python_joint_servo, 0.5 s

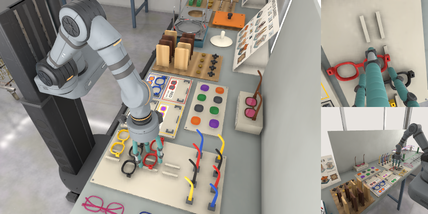R joints 63 -50 33 118 -12 26 -42, 485 -227 21, 11 -6 -99, 47 -88 10, 67. Torso joints 728. Camera 657 -666 768, -20 67 -72, 96 28 0
arm.servo_j([1.091, -0.875, 0.572, 2.066, -0.205, 0.445, -0.736])
arm.gripper.move(0.067)
torso.move(0.728)

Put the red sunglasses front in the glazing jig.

arm.servo_j([1.090, -0.872, 0.576, 2.062, -0.207, 0.446, -0.736])
arm.gripper.move(0.051)
